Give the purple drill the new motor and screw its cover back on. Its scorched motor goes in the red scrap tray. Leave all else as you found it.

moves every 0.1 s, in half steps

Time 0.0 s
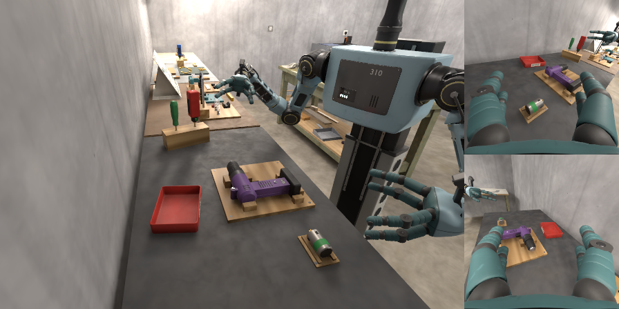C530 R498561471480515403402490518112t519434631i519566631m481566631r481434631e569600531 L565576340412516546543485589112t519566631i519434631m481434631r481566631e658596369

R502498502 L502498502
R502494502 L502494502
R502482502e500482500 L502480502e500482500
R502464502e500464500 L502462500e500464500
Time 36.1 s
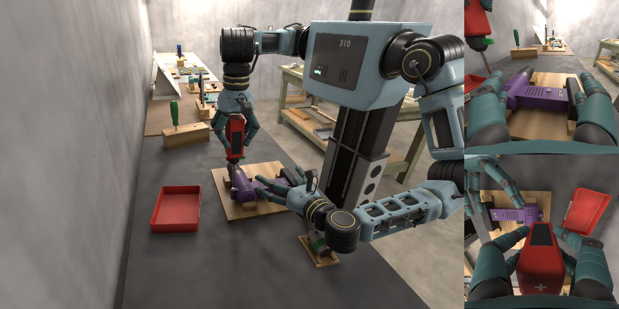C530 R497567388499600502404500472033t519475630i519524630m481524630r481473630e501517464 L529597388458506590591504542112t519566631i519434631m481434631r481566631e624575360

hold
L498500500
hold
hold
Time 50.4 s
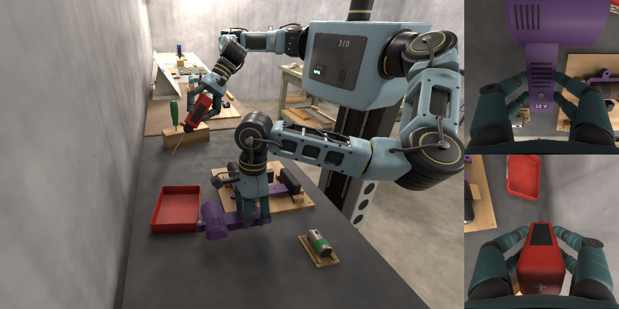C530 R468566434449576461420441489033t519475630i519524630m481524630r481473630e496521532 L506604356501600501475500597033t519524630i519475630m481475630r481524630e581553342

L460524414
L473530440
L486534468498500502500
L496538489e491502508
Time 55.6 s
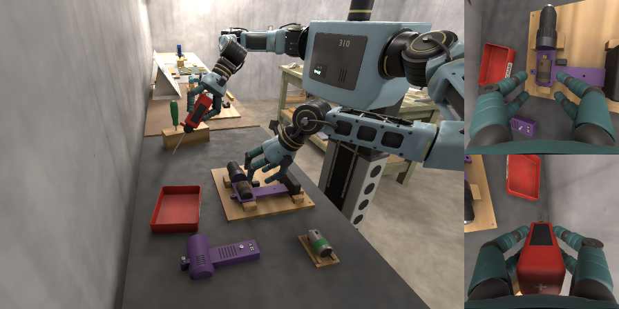C530 R468566434449576461420441489033t519475630i519524630m481524630r481473630e496521532 L514592387456585529588535531042t519530631i519471631m481471631r481529631e604542331

hold
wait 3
L495508505492500487500e459504507
L486518511483500473500
L476524514477500463500
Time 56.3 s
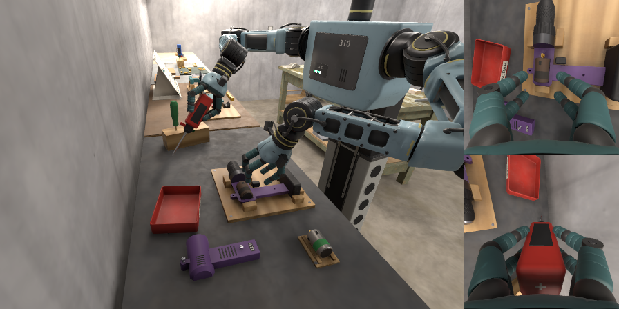C530 R468566434449576461420441489033t519475630i519524630m481524630r481473630e496521532 L513594388465591523591528529042t519530631i519471631m481471631r481529631e598543332

L474524517475500462500
L476524516475500462500
L478526516475500462500
L480526514476500466500
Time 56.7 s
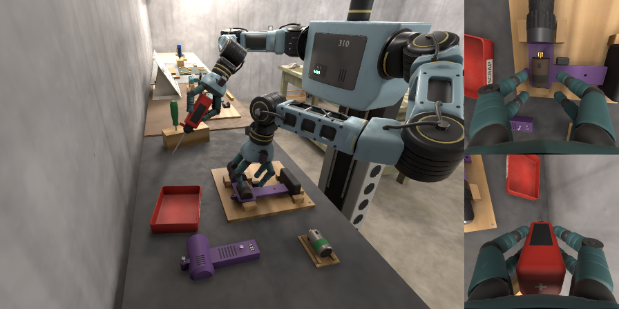C530 R468566434449577461420441489033t519475630i519524630m481524630r481473630e496521532 L508599390488599509596509526042t519530631i519471631m481471631r481529631e579545339

L482528511479502471500
L489530508484500480500
L495534505492500489500
L500536502
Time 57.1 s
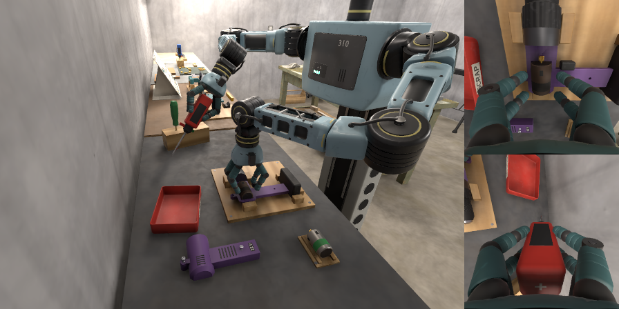C530 R468566434449576461420441489033t519475630i519524630m481524630r481473630e496521532 L506605391501600500597499525042t519530631i519471631m481471631r481529631e569547346

L502534500
L504524499
Lt500495501i500505500m500505500r500495500
Lt500492502
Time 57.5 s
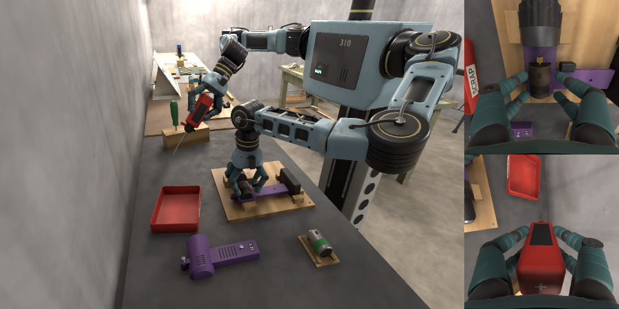C530 R469566434449576461420441489033t519475630i519524630m481524630r481473630e496521532 L507606391501600502597498525038t518527630i519473631m481473631r481527631e569547347

Lt500498502i500505500r500495500
Lt500497501i500505500m500505500r500495500
Lt500497501i500504500m500505500r500495500
hold
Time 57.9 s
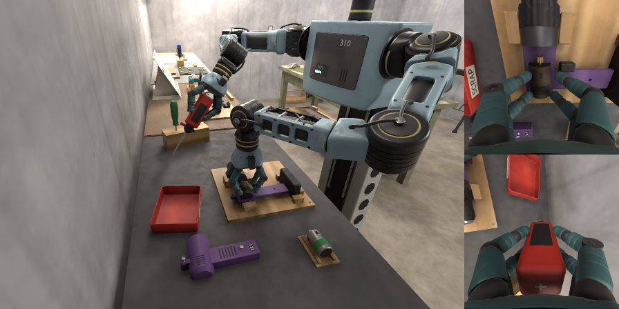C530 R469566434449576461420441489033t519475630i519524630m481524630r481473630e496521532 L506606391502600503597498524033t518527630i519478631m481478631r481521631e568548347

Li500499500m500499500
Li500499500
hold
Lt500501501i500501500m500501500
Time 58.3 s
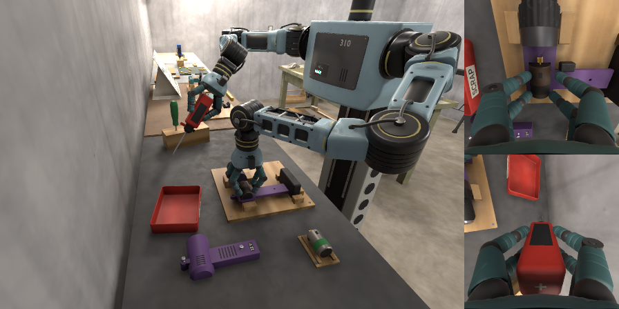C530 R469566434449576461420441489033t519475630i519524630m481524630r481473630e496521532 L506606391502600503597497524034t518527630i519477631m481477631r481520631e568548347

Lt500495499i500510497m500510497r500491497
hold
Lt500495500m500508498
hold
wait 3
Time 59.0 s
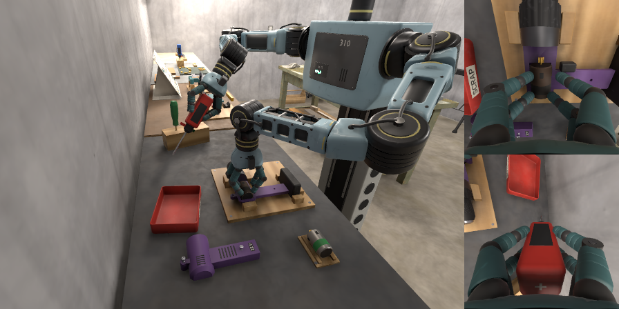C530 R469566434449576461420441489033t519475630i519524630m481524630r481473630e496521532 L506607391502600502597498525031t518528629i519481630m481480630r481517630e568548347

Li500506499
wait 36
L500516498493498505500i500505499m500505499r500494499
Lt500497501i500501500m500501500r500499500
L500528498493498505500t500499502i500494501m500494501r500507501
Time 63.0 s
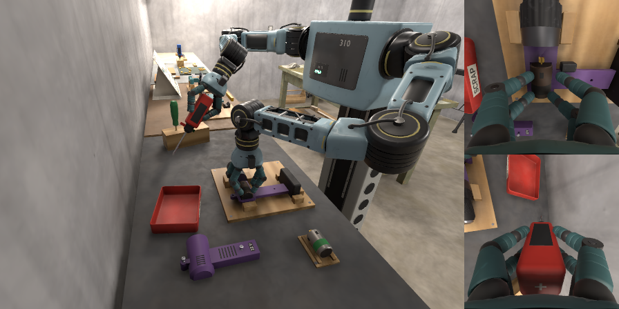C530 R469566434449576461420441489033t519475630i519524630m481524630r481473630e496521532 L506606391501600501597499525032t518529630i519481630m481481630r481518630e568548347

L500540498t500501502i500490501m500490501r500511501
L500542498i500490501m500490501r500512501
Lt500496502i500502500m500503500r500499500
Lt500500502i500506499m500506499r500494499
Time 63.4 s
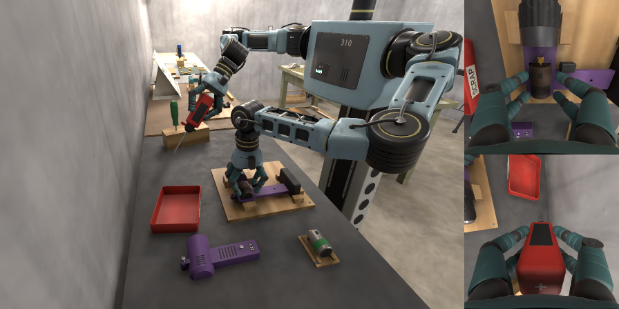C530 R469565434449576461420441489033t519475630i519524630m481524630r481473630e496521532 L506607392501600502597498525037t518527629i519474631m481475631r481526631e568548348

L497540496491498506500t500491500i500520494m500520495r500479494
Lt500481495i500532485m500531486r500467485
Lt500485498i500523491m500522491r500478491
Lt500494500i500514495m500514495r500487496
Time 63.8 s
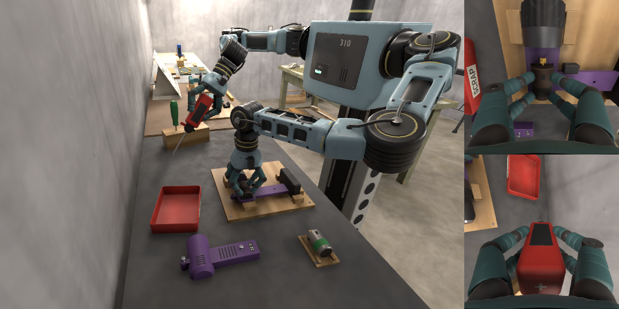C530 R469566434449576460420441489033t519475630i519524630m481524630r481473630e496521532 L506607391500600499597500525021t518519628i519483629m481482629r481518628e568548348

Lt500503502i500506499m500506499r500492500
Lt500505502i500502500m500502500r500496501
hold
hold
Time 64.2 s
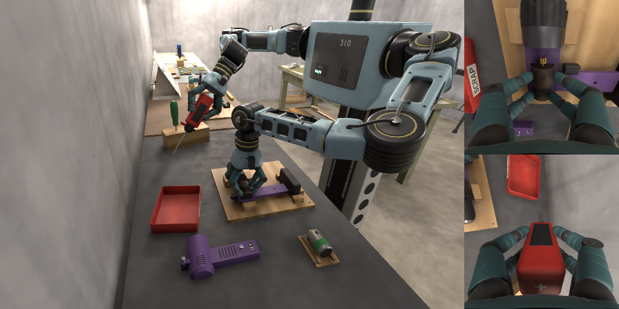C530 R469566434449576460420441489033t519475630i519524630m481524630r481473630e496521532 L506608391499600497597501526028t518524630i519480629m481480630r481519628e568548348

hold
hold
L499502496500500500500
hold
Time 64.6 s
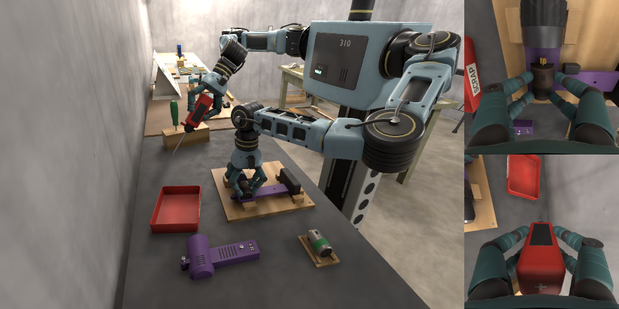C530 R468566434449576461420441489033t519475630i519524630m481524630r481473630e496521532 L506608391500600496597501526028t518525630i519480629m481480630r481520628e567548348

hold
Lt500499500
L504506499i500502500
hold
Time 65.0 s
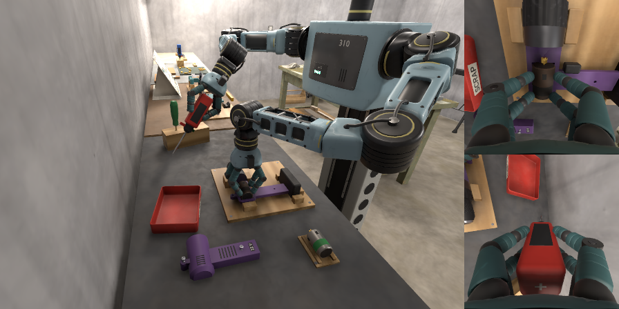C530 R468566434449576461420441489033t519475630i519524630m481524630r481473630e496521532 L505607391500600496597501526027t518525630i519481630m481481630r481520629e567548348

hold
L502500500500500500500i500503499
hold
Lr500494499
L502502500r500495499
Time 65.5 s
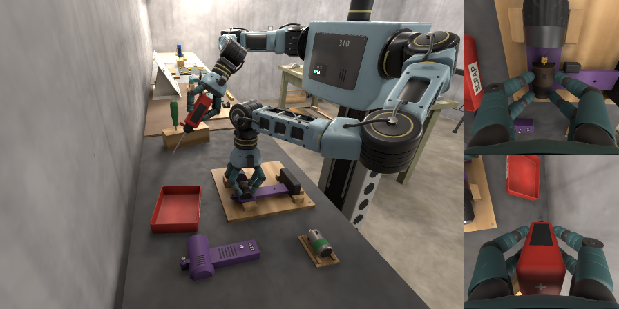C530 R468566434449576461420441489033t519475630i519524630m481524630r481473630e496521532 L505607391501600496596501526027t518524630i519482629m481481630r481519630e567548348

hold
L502498500500500500500
hold
L502500500
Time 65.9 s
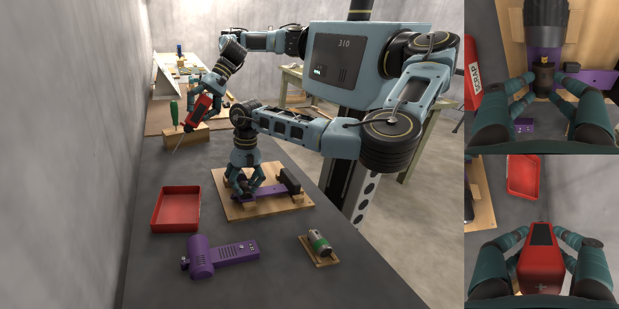C530 R468566434449576461420441489033t519475630i519524630m481524630r481473630e496521532 L505607391501600496596500526026t518524630i519483629m481482630r481519630e567548349

hold
Li500502500
Lt500501500i500500501m500499500r500498499
Lt500504501i500493501m500494501r500505501
Lt500506501i500488501m500488501r500511501
Lt500506501i500487501m500488501r500512501
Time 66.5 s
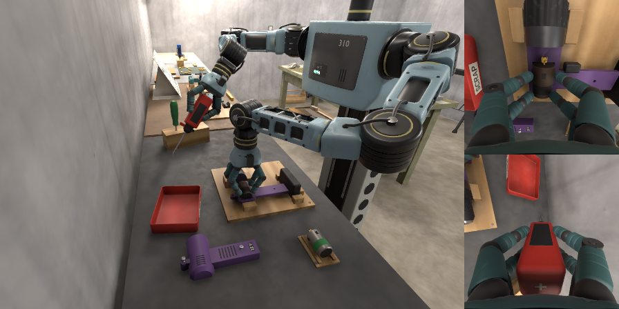C530 R468566434449576461420441489033t519475630i519524630m481524630r481473630e496521532 L505607391501600496596500526034t518528631i519478630m481477630r481523630e567548348

Li500491501
hold
Lr500502500
Lt501503500
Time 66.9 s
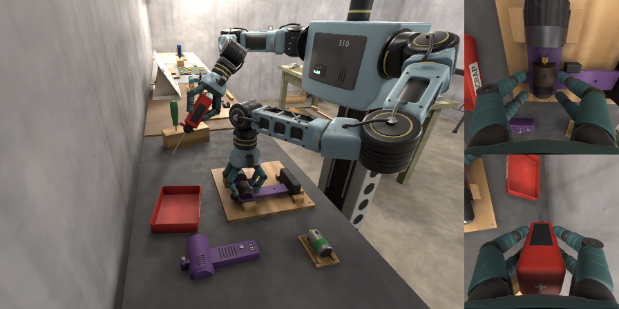C530 R468566434449576461420441489033t519475630i519524630m481524630r481473630e496521532 L505607391501600496596500526044t518529631i519469631m481469631r481531631e567548348

L506494501505502503500
L508484499505502505500t500501500i500502500m500502500r500498500
L510474500504502510500t500498500i500504499m500504500r500496500
L512464500501500516500t500493499i500511498m500510498r500490498
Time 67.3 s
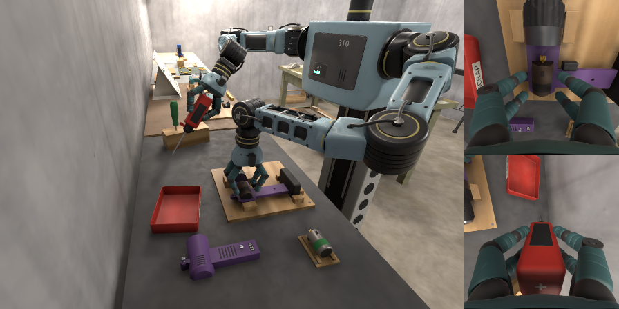C530 R468566434449576461420441489033t519475630i519524630m481524630r481473630e496521532 L506605391498600498597503525043t519530631i519470631m481471631r481530631e569547347

L516466501501500526500t500488498i500517496m500517496r500483496
L520472500500502536500t500501501i500498501m500498501r500502501
L523480502501502540500
L525482502501502542500i500490502r500509502
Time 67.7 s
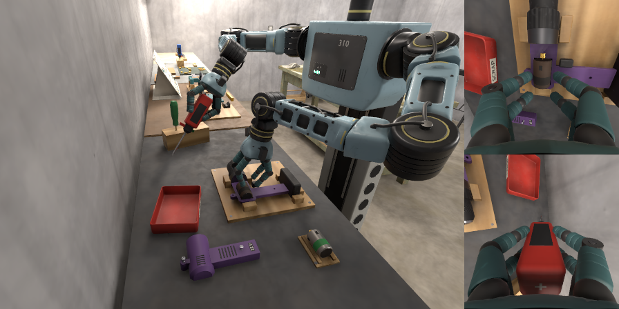C530 R468566434449576461420441489033t519475630i519524630m481524630r481473630e496521532 L508599391478597498594522525034t519526631i519476630m481476630r481525630e577546341

L531478503501502538500t500503500
L535470504502502532500m500498500
L531474505502500522500
hold
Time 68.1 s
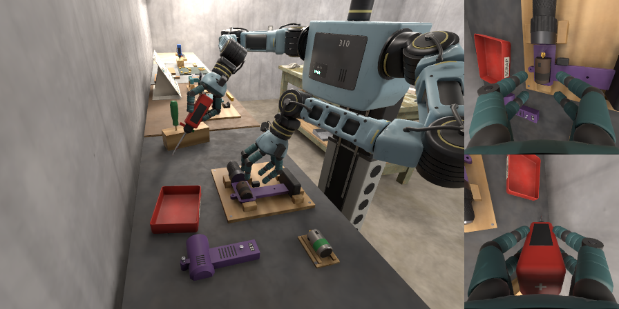C530 R468566434449576461420441489033t519475630i519524630m481524630r481473630e496521532 L513595392458591499588541524042t519529631i519471631m481471631r481529631e588546336

hold
hold
hold
hold
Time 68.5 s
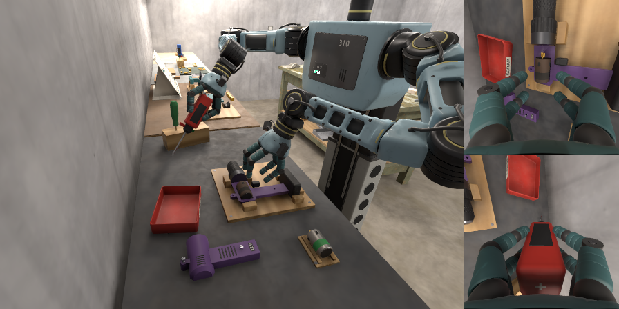C530 R468566434449577461420441489033t519475630i519524630m481524630r481473630e496521532 L514594392457590500587542525042t519529631i519471631m481471631r481529631e589546335

hold
hold
hold
L494506499500500488500t500499500
L486512498500500476500
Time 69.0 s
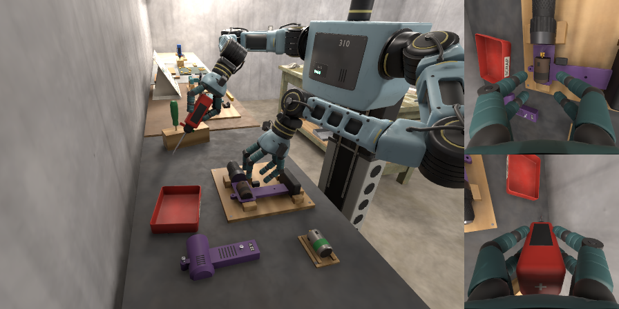C530 R468566434449576461420441489033t519475630i519524630m481524630r481473630e496521532 L513595392460592499589539525042t519529631i519471631m481471631r481529631e588546336

L479516498500500465500
L477516498500500464500
L477516496500500465500
L479516498500502465500
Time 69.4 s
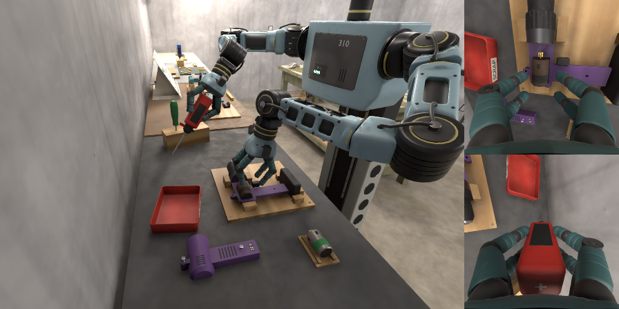C530 R468566434449577461420441489033t519475630i519524630m481524630r481473630e496521532 L509598391482598499595518525041t519528631i519471631m481471631r481529631e578546340

L481516497500502465500e443494532
L481516497500500467500e445492534
L487518498500500478500
L496520499
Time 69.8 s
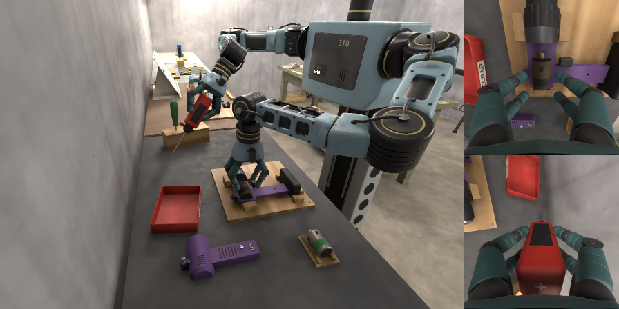C530 R468566434449577461420441489033t519475630i519524630m481524630r481473630e496521532 L506602391501600500597499524041t519528631i519471631m481471631r481529631e568546346

L502524500
L504528499
L504530499
L502530500
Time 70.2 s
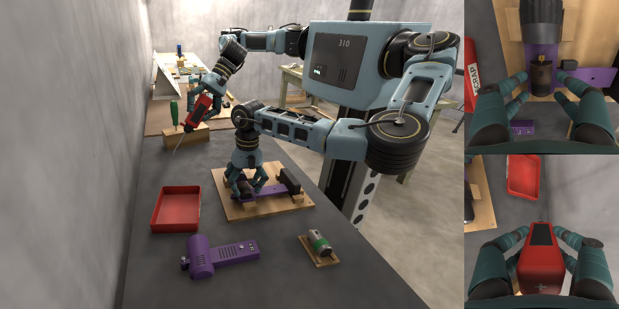C530 R468566434449576461420441489033t519475630i519524630m481524630r481473630e496521532 L506607391500600500597500524041t519528631i519471631m481471631r481529631e569547347

L502520500
Lt500501500
hold
hold
Lt500496500i500505500m500505500r500495500
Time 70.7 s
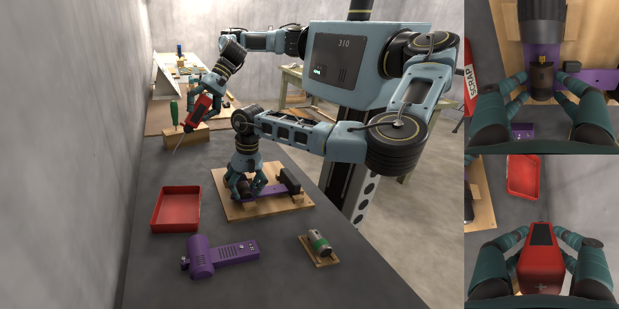C530 R468566434449576461420441489033t519475630i519524630m481524630r481473630e496521532 L506609390500600500597500524040t519528631i519471631m481471631r481529631e569548347

L502500502
Lt500496500i500505500m500505500r500495500
Lt500496500i500505500m500505500r500495500
Lt500499500i500501500m500502500r500499500
Lt500489497i500517495m500517495r500483495
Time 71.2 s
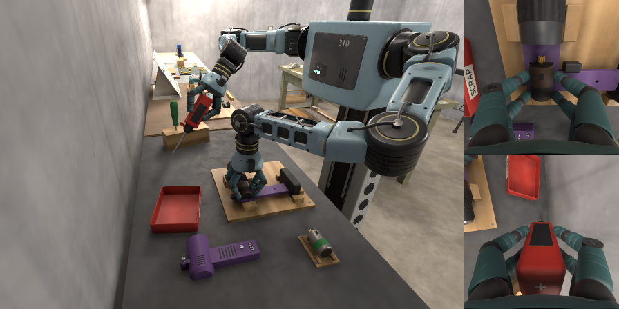C530 R468566434449576461420441489033t519475630i519524630m481524630r481473630e496521532 L506609391500600500597500524031t519523631i519476631m481476631r481523631e569548347

Lt500479492i500532486m500532486r500469486
Lt500477490i500535482m500535482r500465482
Lt500484494i500527489m500527489r500474489
Li500525490m500525490r500476490
Lt500485495
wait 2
L504488499
L504476499
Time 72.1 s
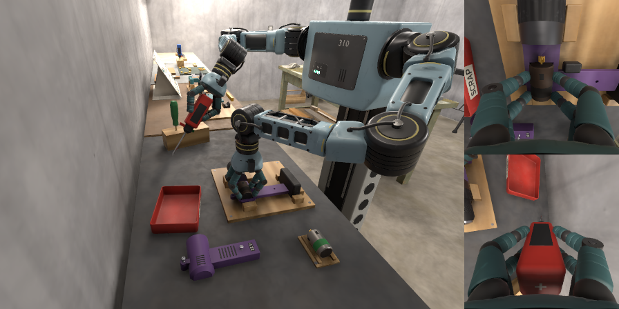C530 R468566434449576461420441489033t519475630i519524630m481524630r481473630e496521532 L506609391500600500597500524029t519522630i519477631m481477631r481522631e569548347

L502466500t500484494i500527489m500527489r500474489
L502460500t500485495i500525490m500525490r500476490
L500438500500498502500t500484494i500527489m500527489r500474489
L494418499501494506500t500482493i500530486m500530486r500471487
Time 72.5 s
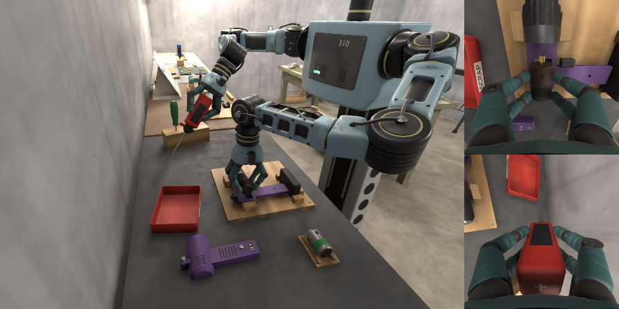C530 R468566434449576461420441489033t519475630i519524630m481524630r481473630e496521532 L506602391500600500597500524029t519522630i519477631m481477631r481522631e569546346

L481434497504484513500t500479492i500533484m500533484r500468485
L469464497508476521500t500478491i500534483m500534483r500467483
L459490495509470527500t500479491
L456500493509468531500
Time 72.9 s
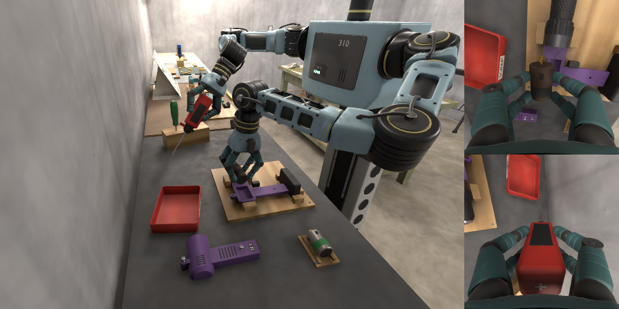C530 R468566434449576461420441489033t519475630i519524630m481524630r481473630e496521532 L500593390489599503593510537028t519522630i519477631m481477631r481522631e569544345

L454504494509468531500
L455504496510468533500
L455504496511468530500e512512498
L455504496512468532500
